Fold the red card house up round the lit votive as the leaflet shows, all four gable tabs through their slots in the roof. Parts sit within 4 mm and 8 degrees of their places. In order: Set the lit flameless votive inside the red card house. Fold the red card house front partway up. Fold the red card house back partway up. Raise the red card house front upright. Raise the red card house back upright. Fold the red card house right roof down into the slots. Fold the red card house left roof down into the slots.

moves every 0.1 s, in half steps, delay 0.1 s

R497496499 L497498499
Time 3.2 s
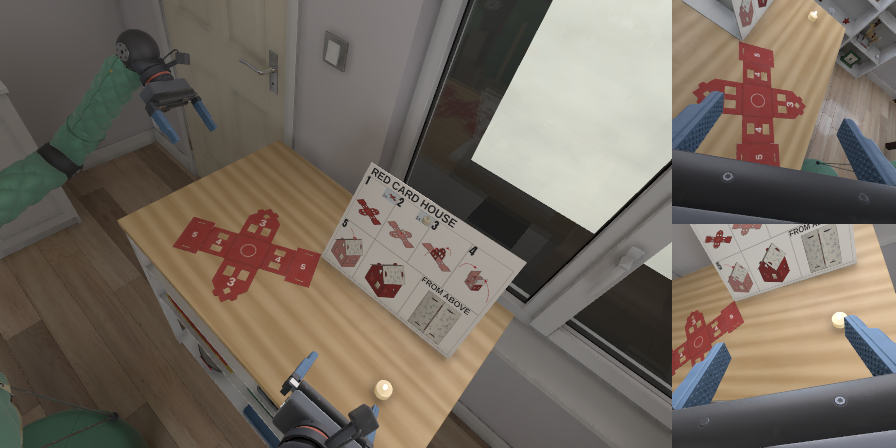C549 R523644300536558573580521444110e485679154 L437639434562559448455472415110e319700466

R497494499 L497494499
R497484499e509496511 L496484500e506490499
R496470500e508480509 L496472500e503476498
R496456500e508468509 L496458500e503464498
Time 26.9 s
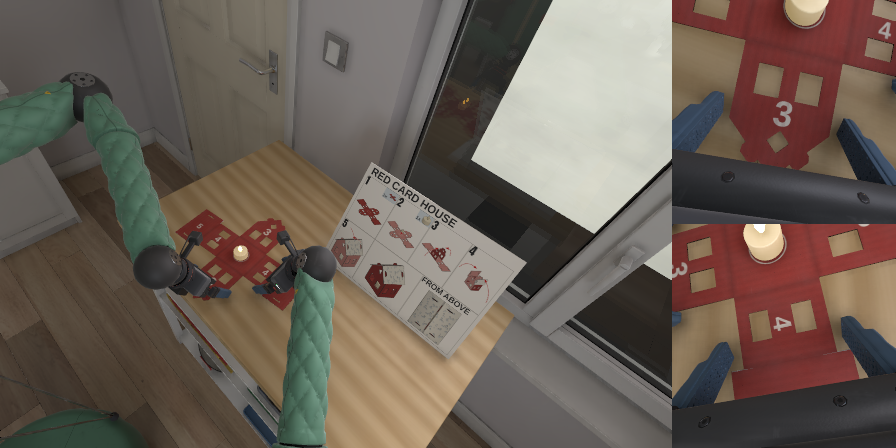C549 R485711387449579535557500582099e500694246 L448711380528587541583500444110e362638458

hold
R497500499500500500494
hold
R497500502500500500494
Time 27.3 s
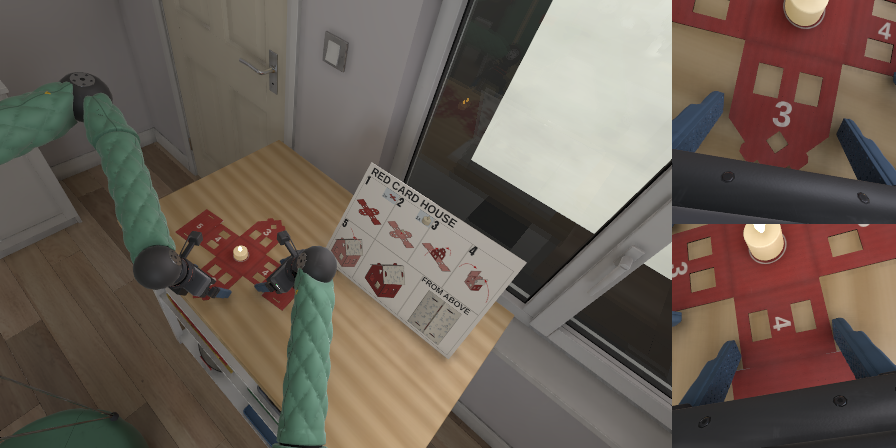C549 R485711387449579535557500582089e500695246 L448711380528587541583500444110e362638458

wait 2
R497500499
R497498499497500499500
R497496499495500503500
R497494499493500504500
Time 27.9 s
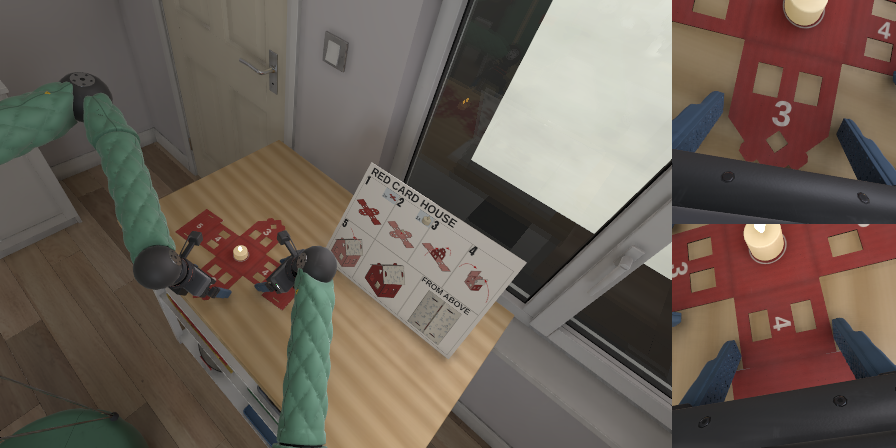C549 R485711388449579535557500582089e500695246 L448711380528587541583500444110e362638458

R498494501495498503500
R498494501497498502500
R497496499498500501500
hold
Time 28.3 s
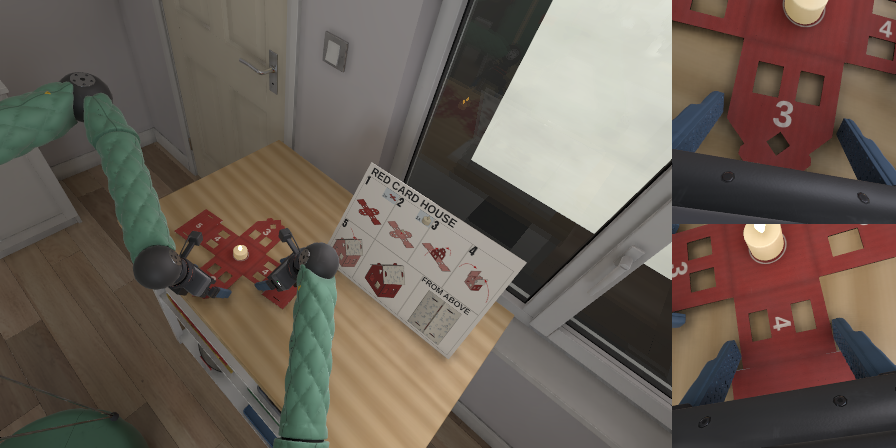C549 R485710388447579531556505583089e500694248 L448711380528587541583500444110e362638458

L497500499500500500496
hold
hold
L497500499500500500496
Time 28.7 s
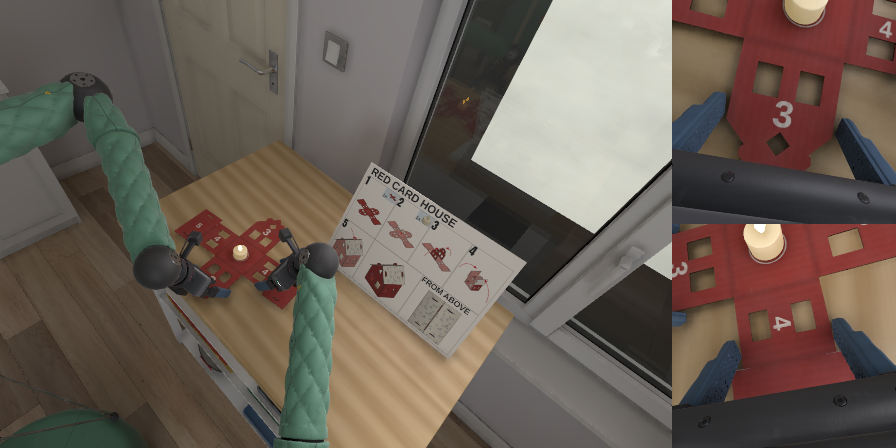C549 R485710388447579531556505583089e500694248 L448711380528587541583500444106e362638458

hold
L497500499500500500496
hold
L497500499500500500496
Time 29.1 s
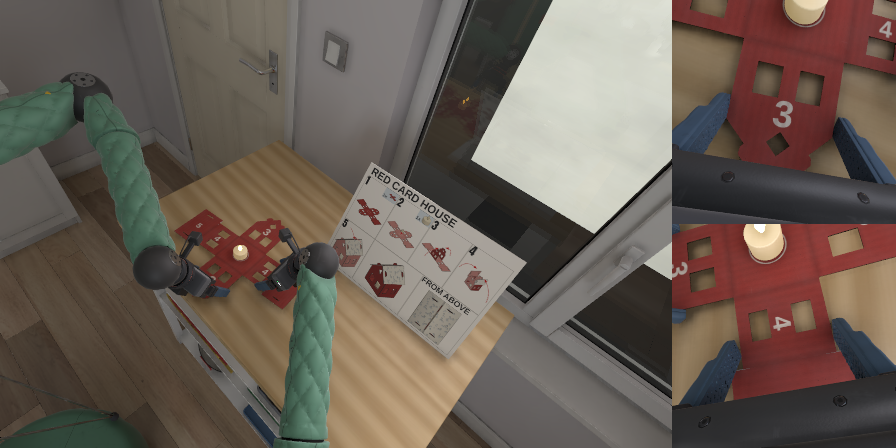C549 R485710388447579531556505583089e500694248 L448711380528587541583500444098e362638458

hold
L497500499500500500496
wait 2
R497498499502500499500 L497494499490500506500
R497500499505500497500 L499488498478500513500
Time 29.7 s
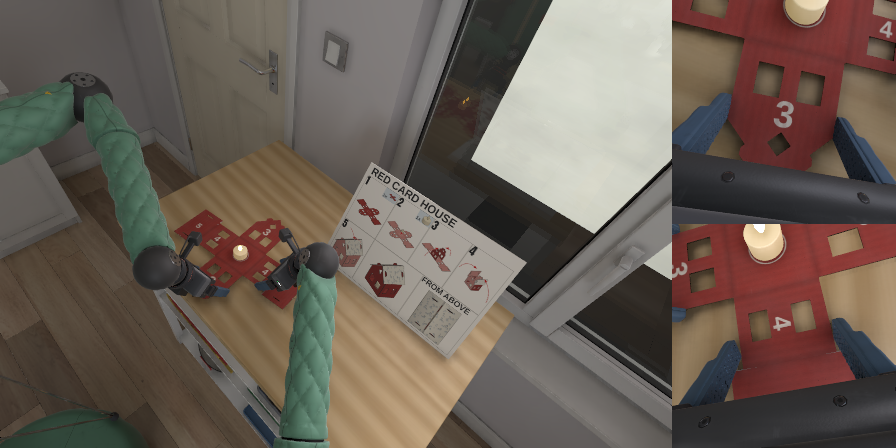C549 R485710388447579531556505583089e500694248 L448711380528587541583500444097e362638458

R497502499505500497500 L498486501474500518500
R497502499505500497500 L499484503472498519500
R497502499 L502480503467498522500e477504509
L504474507463498527500e479506508
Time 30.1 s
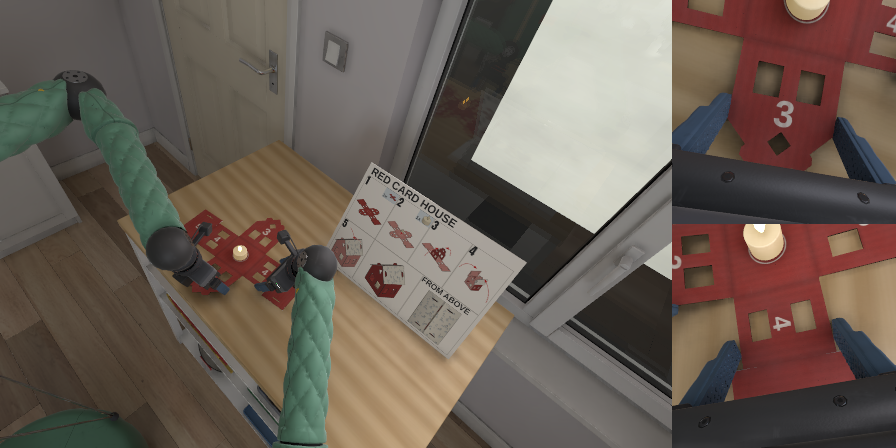C549 R485711388449579534556500583089e500695246 L448709380517596524582500443097e357638460

Re494508510 L506472510459498529500e481510507
L508472514458498527500
L511470519468496521500
L516470523481496511500
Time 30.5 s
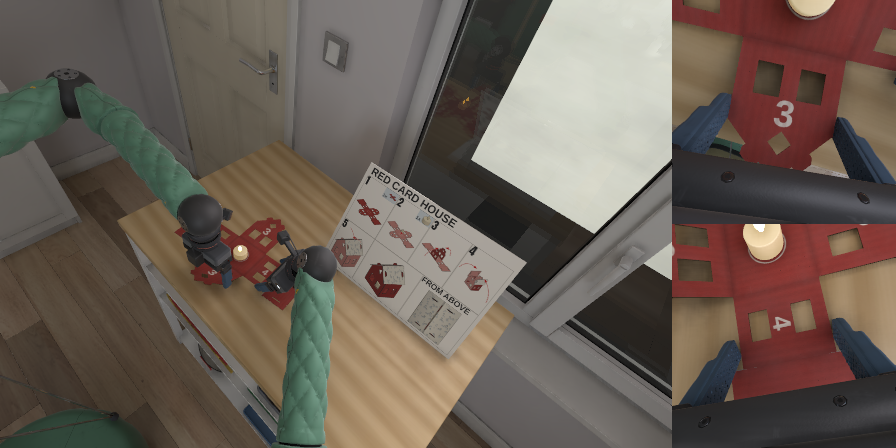C549 R485711388449579535556500583089e499695246 L449704382496600494582500443097e352639462

L517474525493498504500
L518478526
L516482527
L515488526502500499513
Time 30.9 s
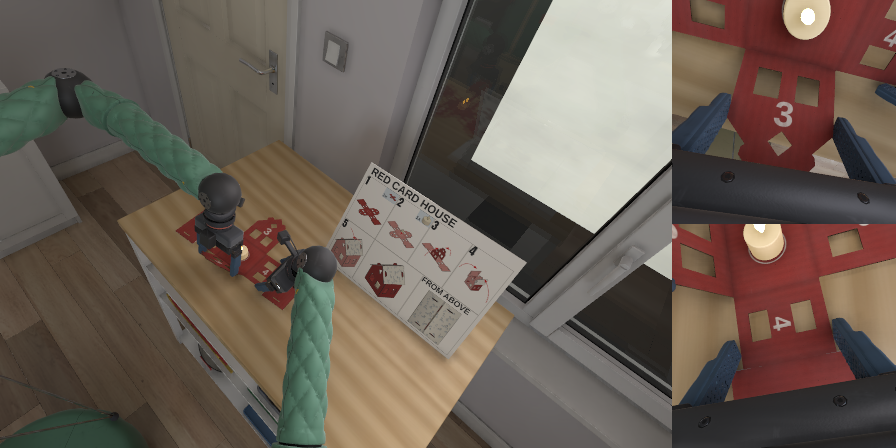C549 R485711388449579535557500582089e499695246 L453698387490598485583500444097e351639462

L509494515
hold
L500498500
L499496503
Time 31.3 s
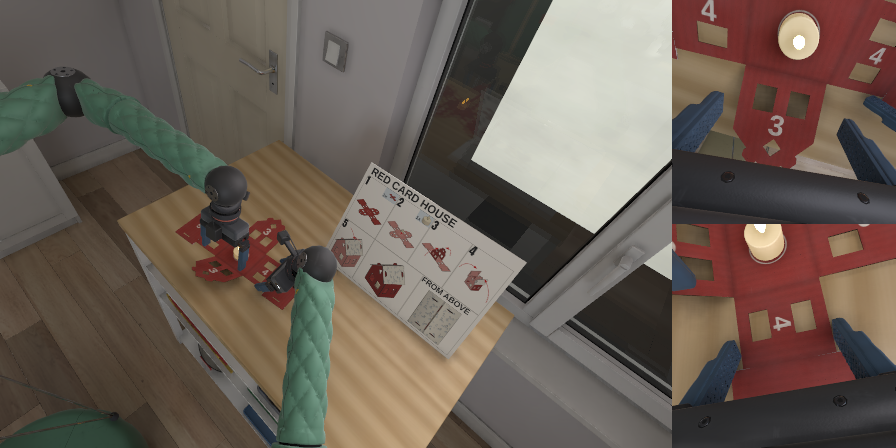C549 R485711388449579535556500583089e499695246 L455697390491598485583499445110e351638462

L508498514502502499500
L521500532503500498500
L538500556503500498500
L552500576505500497500
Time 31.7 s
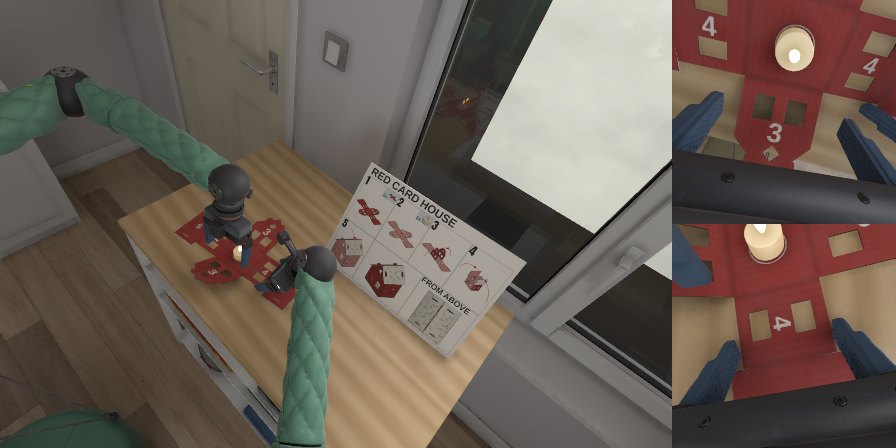C549 R485711388449579534556500583089e499695246 L459697395491599486583500444110e352638462

L557502584507500496500e521494492
L560506588507500496500
L553514578
L545524564502500496500
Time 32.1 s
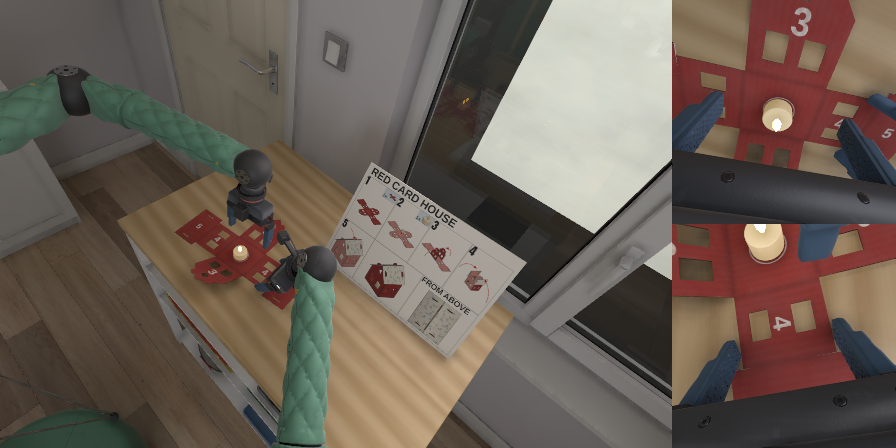C549 R485711388449579535556500583089e499695246 L470698412493599490583500444110e355636461

L537534555
L529540545
L521534532
L513522518
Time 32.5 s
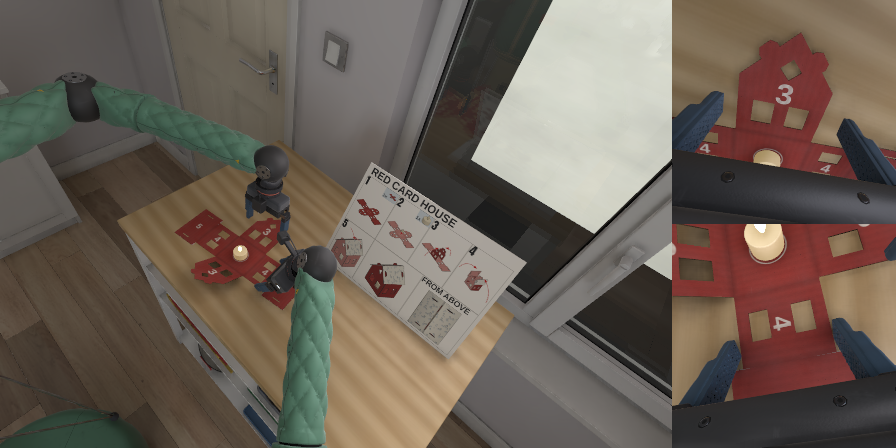C549 R485711388449579535556500583089e499695246 L478706424494599491583500444110e358640459

L505510509
hold
hold
hold
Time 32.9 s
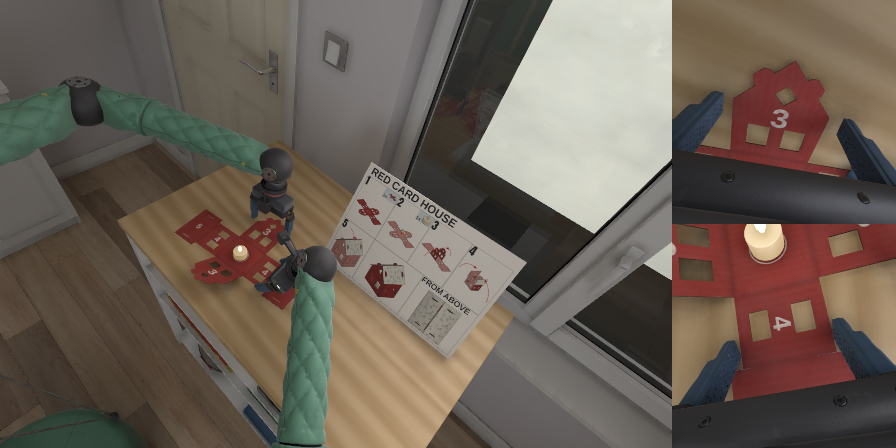C549 R485711388449579534556500583089e499695246 L480709427494599491583499444110e359641459

hold
R497498499 L498504501
R497496499502500499500 L497510502503500501500
R497496499505500497500 L496512500
R497494499 L497508499
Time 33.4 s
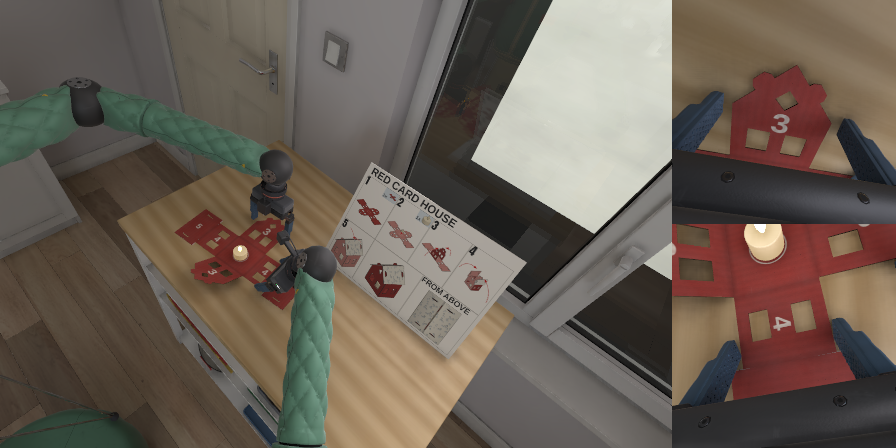C549 R485711388449579535556499583089e499695246 L480711427494599492583500444110e359642459

R497494499504500495500 L499504498
R497494499504500495500 L499502498
R497496499503500498500
hold
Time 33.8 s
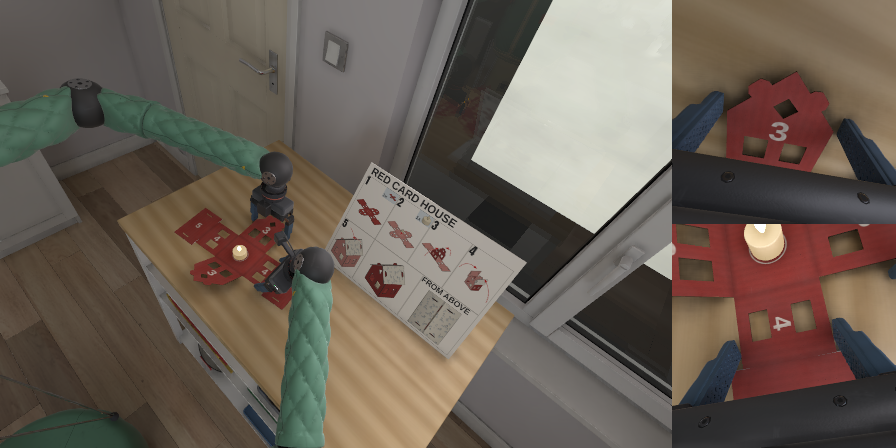C549 R484710388451579538556495583089e499695244 L480712427494600492583500444110e359642458

hold
L497500499500500500496
hold
hold
L497500499498500501496
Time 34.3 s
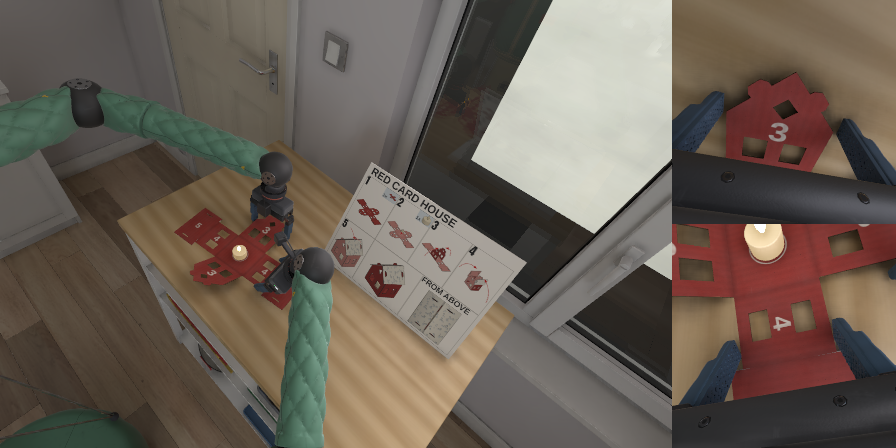C549 R484710388451579538556495583089e499695245 L480712427495600492583500444106e359642458

hold
L497500499500500500496
hold
L497500499500500500496
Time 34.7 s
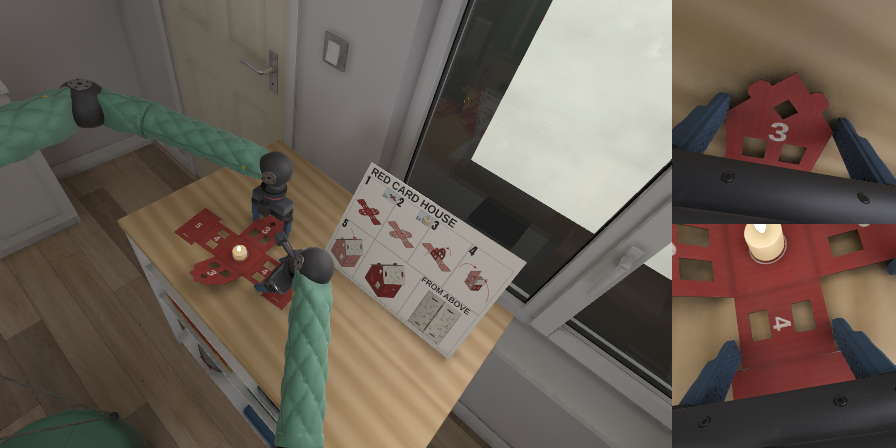C549 R484710388451579538556495583089e499695244 L480712427494599491583500444099e359643458

hold
L499500498500500500496
hold
hold
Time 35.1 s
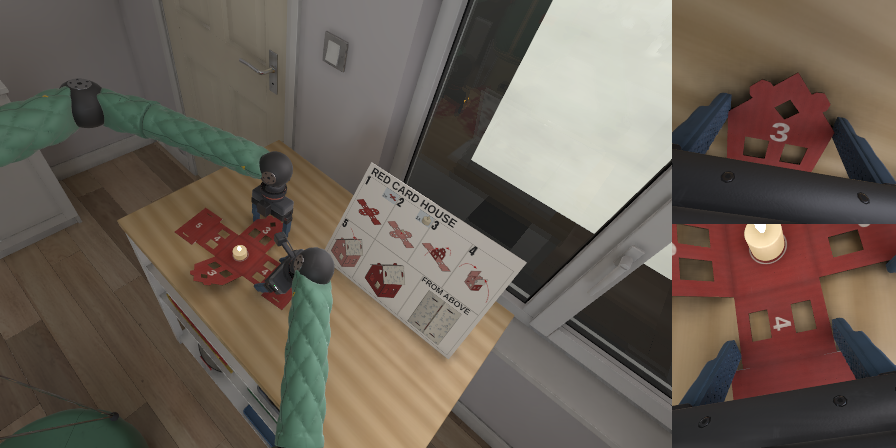C549 R484710388451579538556495583089e499695244 L480712427494599492583500444097e359642458

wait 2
R498498501498500501500 L497494499510500494500
R498500501495500503500 L497486499520500486500
R500502500495500503500 L499480498525500483500
R499502498497502502500 L498478497526502482500
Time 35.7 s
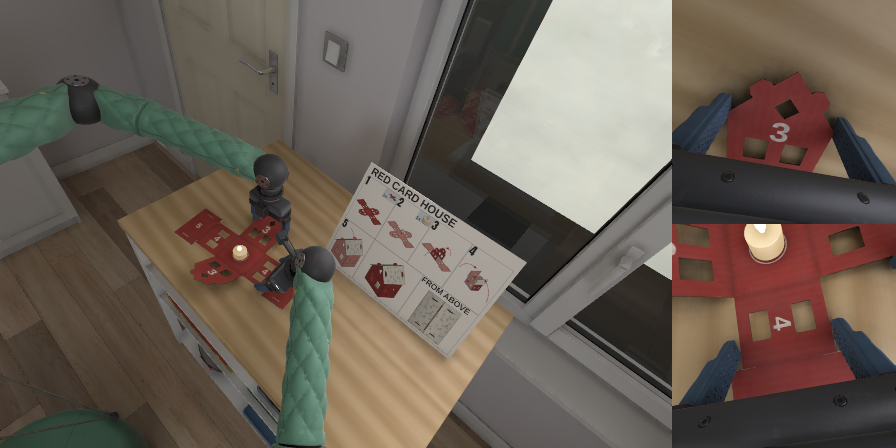C549 R484710388450579535556498583089e499695246 L480711428501600502583500444097e358641459

R499502498 L496476493529502478500
L493470492534502475500
L491468489537502473500e495478503
Re497504507 L490468487540502474500e500476500
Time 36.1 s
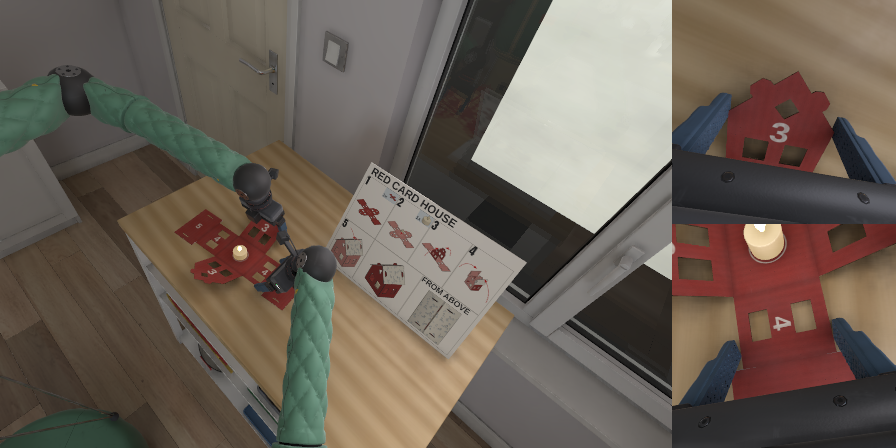C549 R484711388449579534556500583089e499695246 L479706427517595526583500445097e354636461

L488468484542502473500
L486468480542502473500
L483468475533502478500
L480472470520502486500
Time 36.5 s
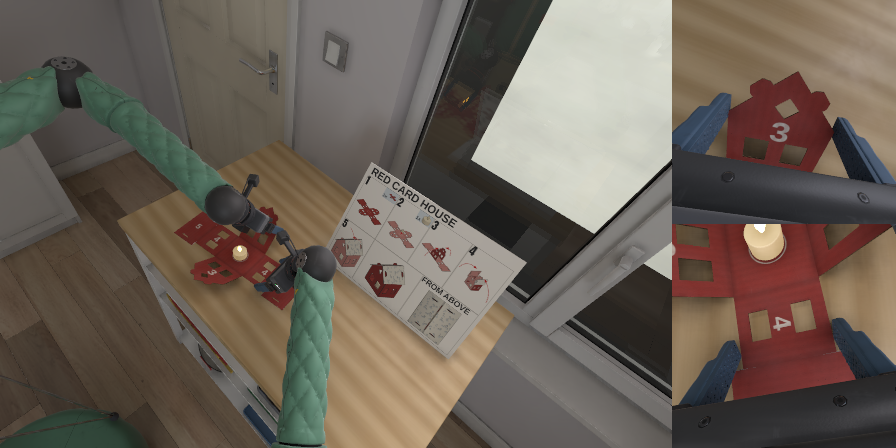C549 R484711388449579534556500583089e499695246 L477699423535578552583500444097e354631461

L475476466
L472482461502500499500e508496498
L473490463e510498497
L474496464e508506498
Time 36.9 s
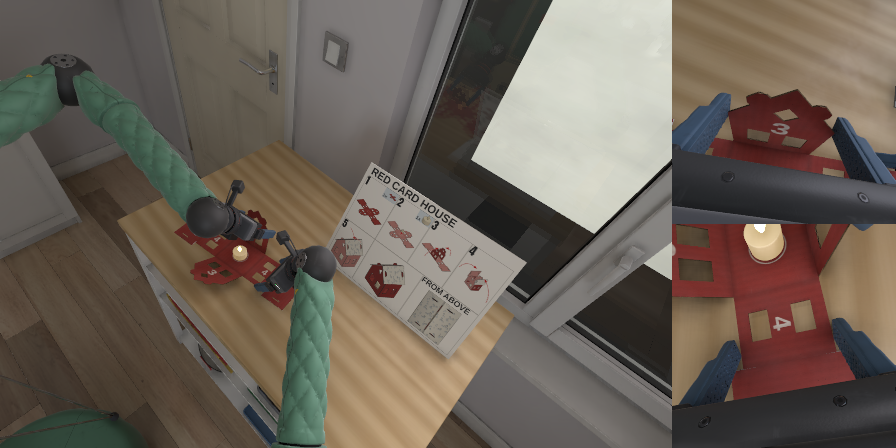C549 R484711388449579535556500583089e499695246 L472695416538572557583500444097e354629461

L475502466e508508498
L476506468
L481510472
L483512475498502501513
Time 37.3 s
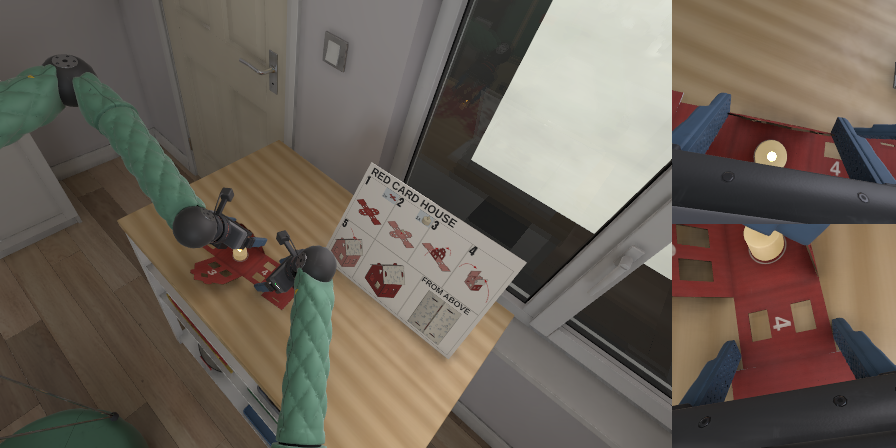C549 R484711388449579535556500583089e499695246 L468695410538572558583500445097e355629461

L488508484
hold
hold
L497498499
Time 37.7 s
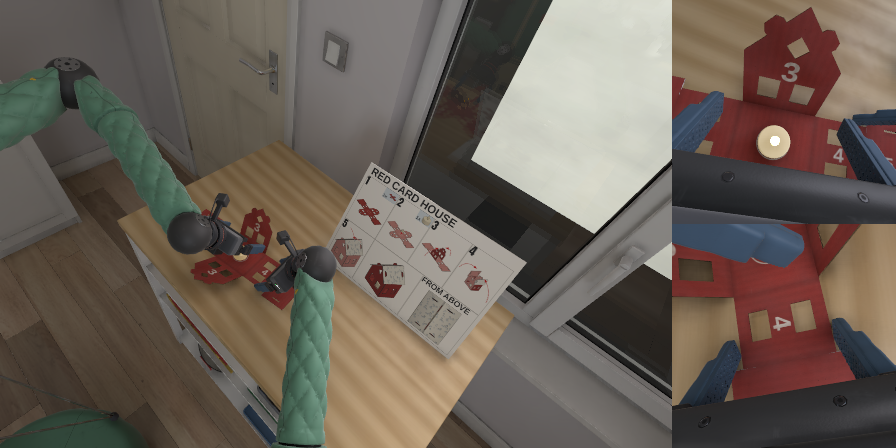C549 R484711388449579535556500583089e499695246 L466697407538573557583500444110e356631461

L496490498500502500500
L495482499500504500500
L486478497500516500500
L476480496502528499500e453484519
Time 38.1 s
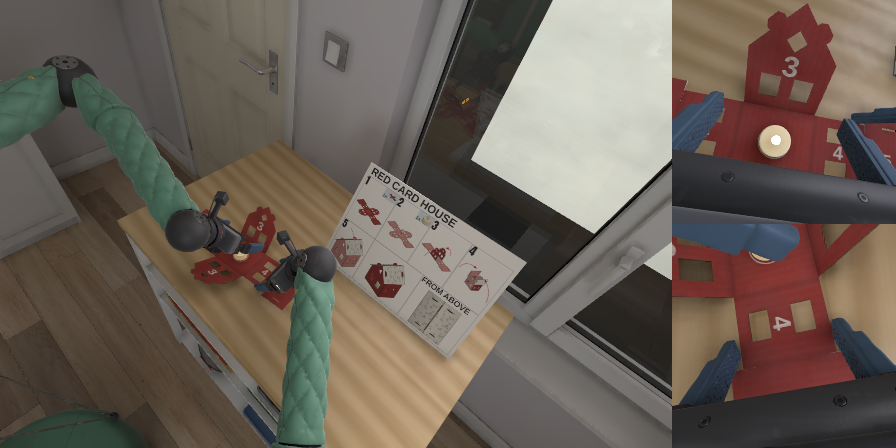C549 R484711388449579535556500583089e499695246 L465695407541573555580500440110e353629462

L463486497502540499500
L455492492500550500500
L453496491499554498500
L453496491501554497500e393498524
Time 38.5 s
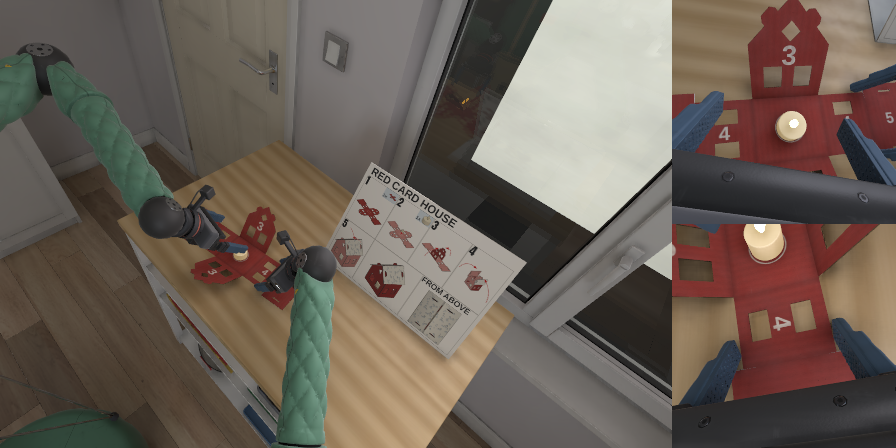C549 R485711388449579535556500583089e499695246 L456693405558572538555500417110e334627467

L450498490501554497500e393492520
Re497506511 L451496488499554498500e394490514
L449496489499556498500e397486508
L451502488500554500500
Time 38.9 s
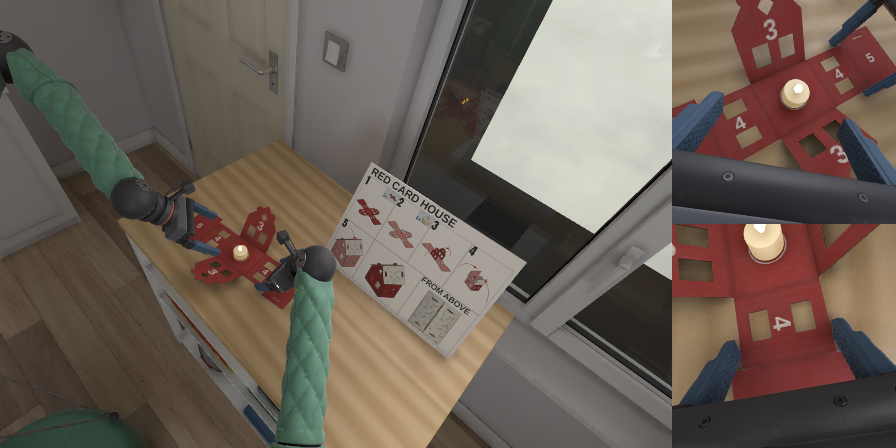C549 R485711388449579535556500583089e499695246 L446693403569571513518500402110e311624470

L452496487500552500500
L456506484499546498500
L469514479499536498500
L481526472500524500500
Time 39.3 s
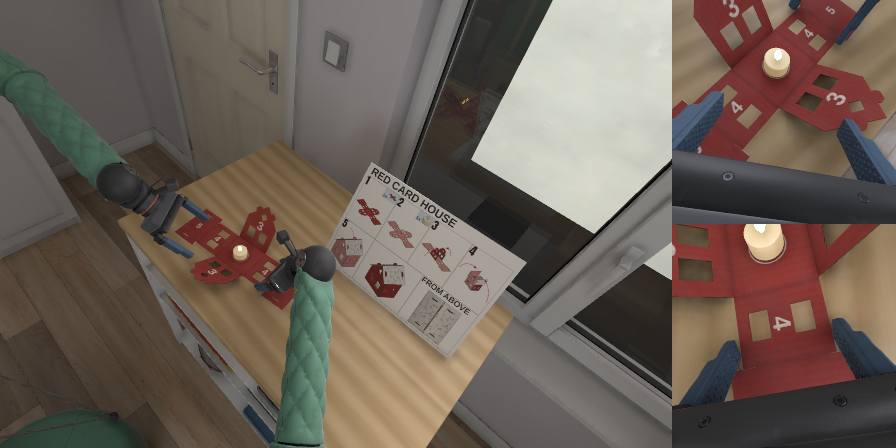C549 R484711388449579535556500583089e499694246 L438694400570570491488500401110e297622470

L494526474501512502500e517506501
L499518479e524502502
L500508488500502500500
L500498496
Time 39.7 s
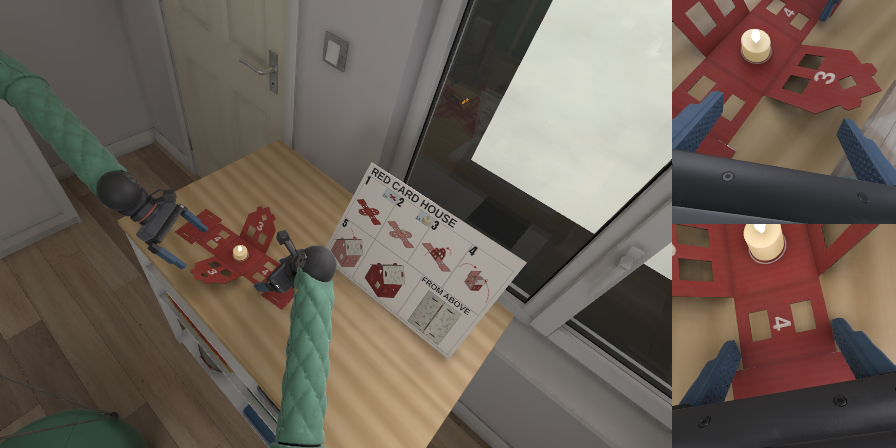C549 R485711388449579535556500583089e499695246 L436698396569571486479501402110e298623470

hold
hold
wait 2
L501498495
hold
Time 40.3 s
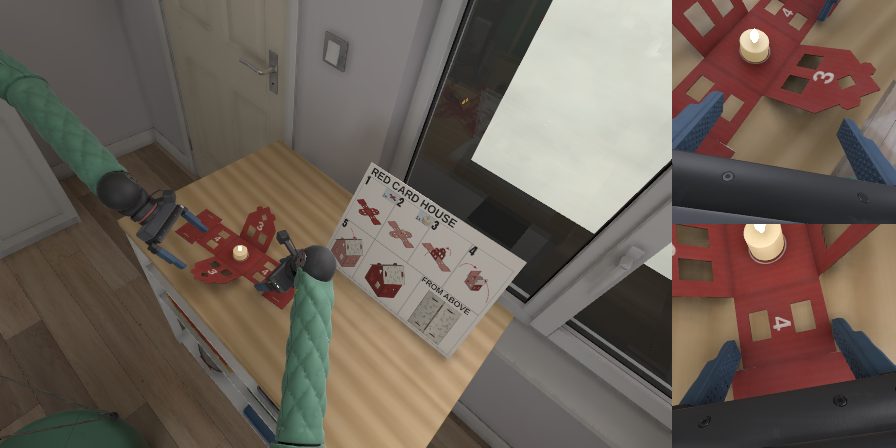C549 R484711388449579535556500583089e499695246 L436699396569571485479501402110e298623470

hold
L500496496
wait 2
L509510492
L520522486
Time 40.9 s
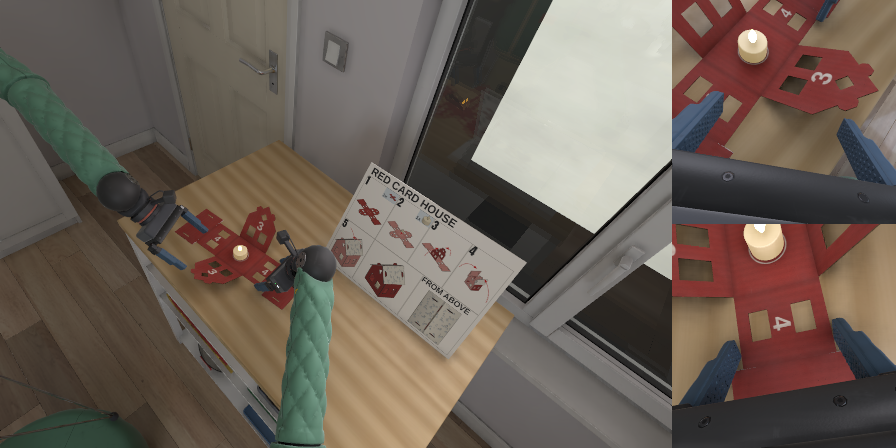C549 R484711388449579535556500583089e499695246 L436699395569571485479500402110e298623470

L528528481
L532524483498500501500
L532496502e537492499
L532466523e522464498
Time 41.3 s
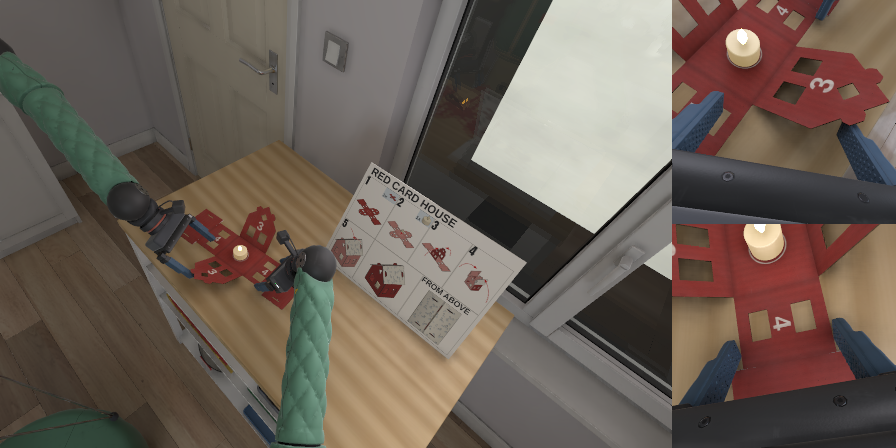C549 R484711388449579535556500583089e499695246 L442704392569571485479500402110e306627470

L531450537e514452496
L536450544e514452496
L538458547e514458496
L541462553500502500500e516458495
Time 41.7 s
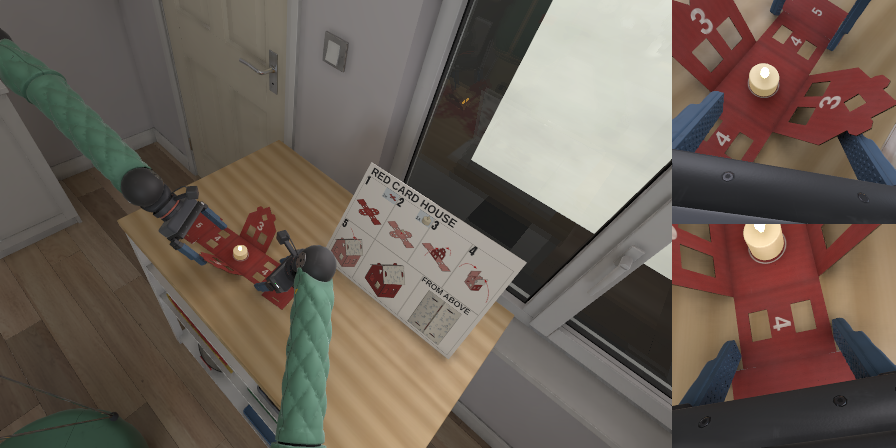C549 R484711388449579535557500583089e499695246 L449696400569571485479499402110e308619470

L541472550500506500500e526462494
L543480549502510499500e529462494
L543492544502514499500
L539500537500518500500
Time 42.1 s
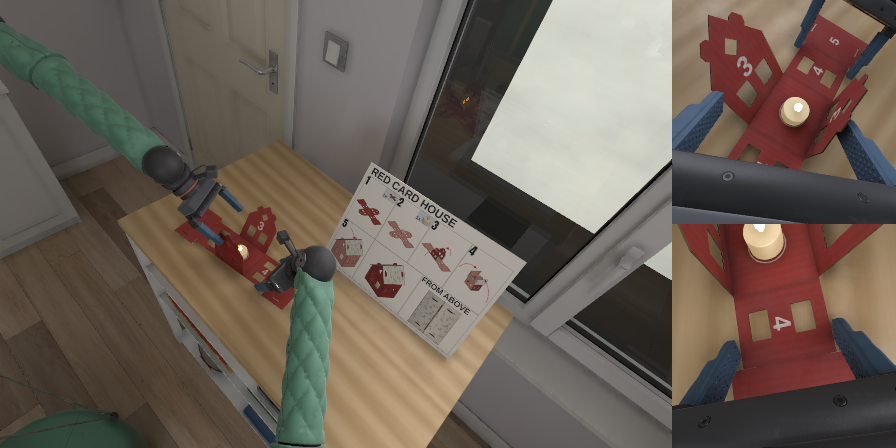C549 R484711388449579535557500582089e499695246 L459691413568571481473500404110e312608468

L537504531500522500500
L531504521502526499500
L523500503502532499500
L511494487500534500500
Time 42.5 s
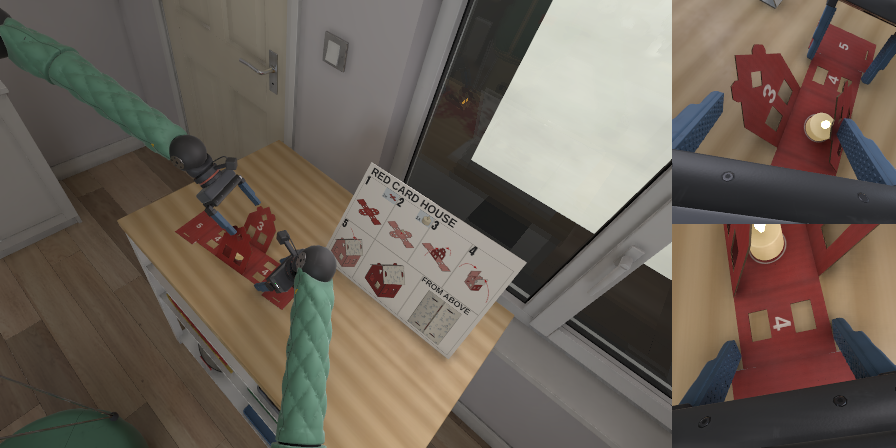C549 R484711388449579535557500582089e499695246 L466692419564571471459500409110e316609468

L497482472500524500500
L485474460e509500499
L480476451500502500500e508482498
L481488449
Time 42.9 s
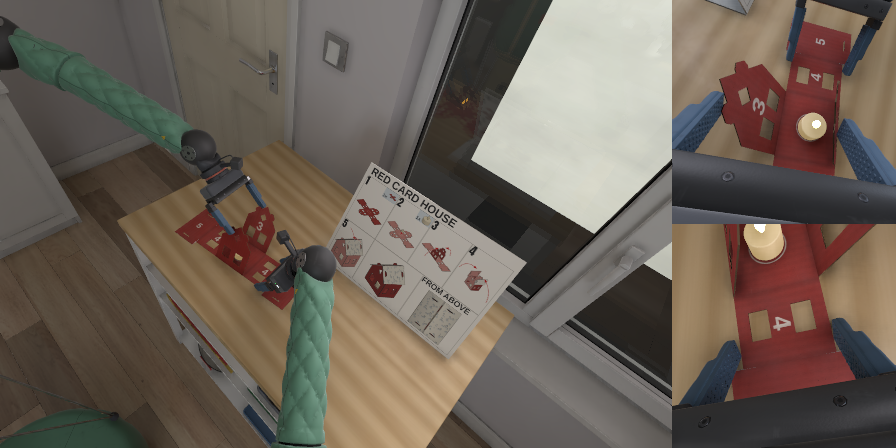C549 R484711388449579535557500582089e499695246 L466688413559571461444500417110e317612469

L484500446
L493514446
L509534448
L523554453
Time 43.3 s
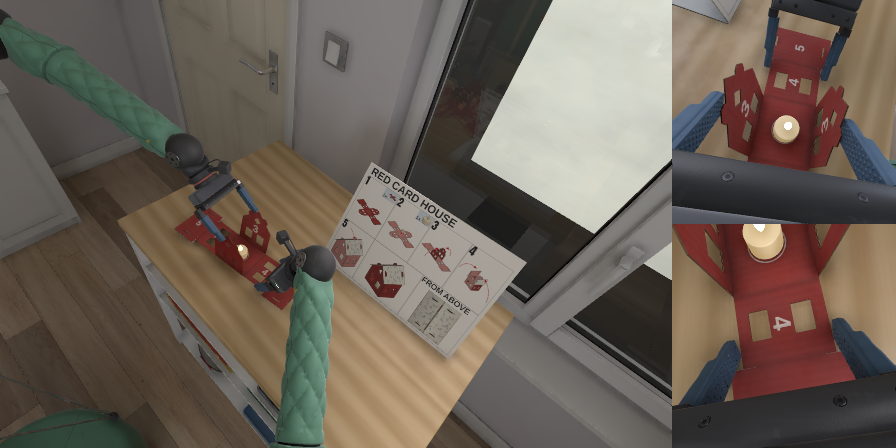C549 R484711388450579535557500582089e499695246 L463685406561569462445503416110e317608468

L535546465
L529534474499502503478e554516493
R496496498500500500500 L498496497500500500500
L500500496500500500506
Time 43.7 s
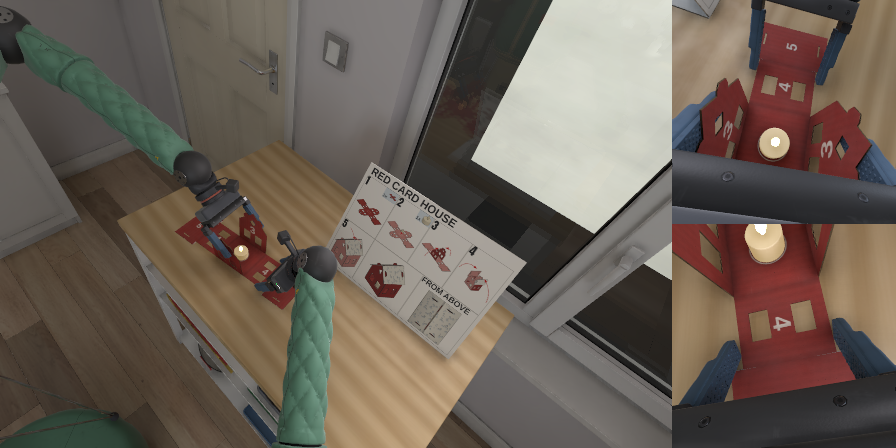C549 R485711388449579535556500583089e499695246 L468693400559571461445501417104e325609467

hold
hold
hold
L498496497500500500490
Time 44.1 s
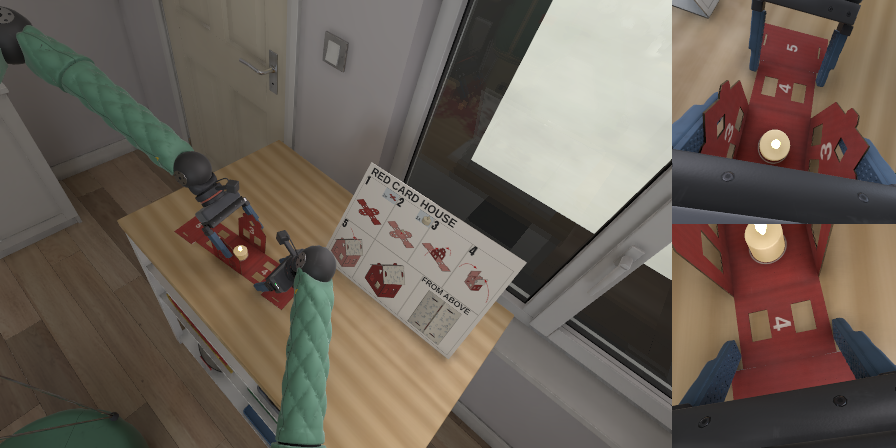C549 R484711388449578535556500583089e499695246 L468693400559571461445501417110e326609467

L500498496500500500490
L503502493500500500490
R501496497 L503506493500502500490
R499498498 L498498497500500500500
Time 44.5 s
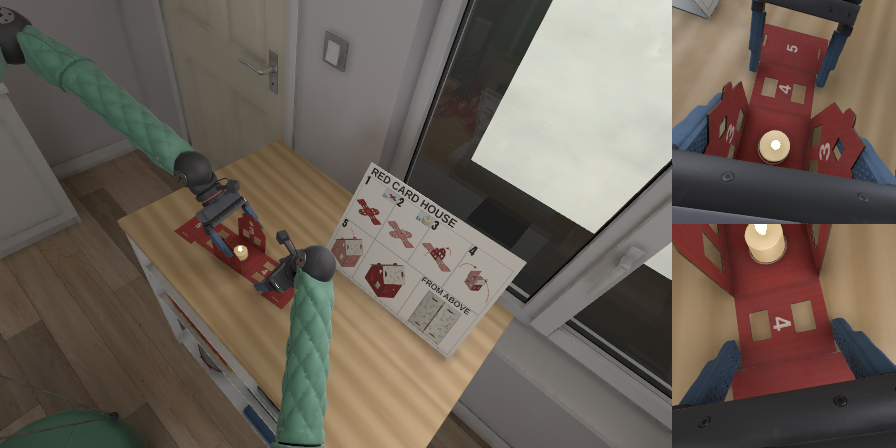C549 R484710388449578535556500583089e499695246 L468693399559570461445501417100e326609467

hold
L497492499500500500500
hold
hold
